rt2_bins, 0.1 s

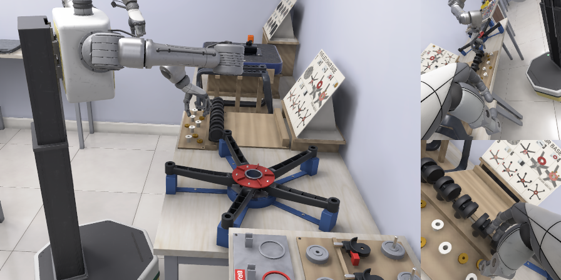R 477 -6 911, -1 -1 -100, 98 -19 0, 50, tips 13 19 134, 25 89 135, 7 83 135, -11 43 71. L 365 580 1092, 0 0 -100, -17 99 0, 4, tips 17 -36 122, 19 -66 124, 7 -47 80, -11 -43 71. Base. Camera -117 -1516 1620, 36 81 -46, 92 -38 4

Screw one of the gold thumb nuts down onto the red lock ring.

0 128 130 116 128 128 129 162 128 128 128 128 125 128 128 127 128 128 128 128 128 128 128 128 128 128 246 128 128 128 128 128 128 128 128 128 128 128 128 128 128 128
